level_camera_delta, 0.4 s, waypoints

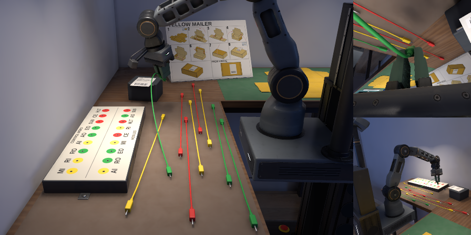R -47 296 1089, 23 93 28, -74 -2 67, 11. Base. Camera 442, 0 40 92, 100 0 0

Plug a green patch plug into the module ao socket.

R456492445471545536490 B500500500
